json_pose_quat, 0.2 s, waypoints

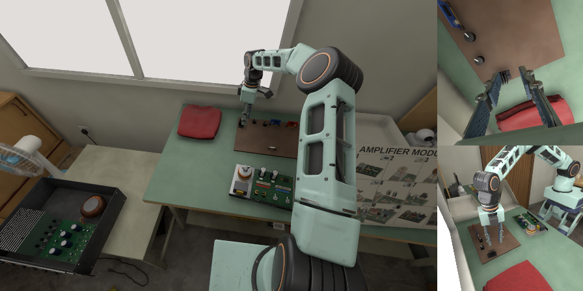R 662 86 89, -1 1 -100, -97 24 1, 40. Base. Camera -4 144 696, 62 7 -78, 11 -99 0
{"arm": {"position": [0.662, 0.086, 0.089], "rotation": [0.002, 0.617, -0.787, -0.005], "gripper": 0.040}, "base": [0.000, 0.000, 0.000]}

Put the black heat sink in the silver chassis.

{"arm": {"position": [0.688, 0.098, 0.083], "rotation": [-0.005, 0.619, -0.785, 0.001]}}
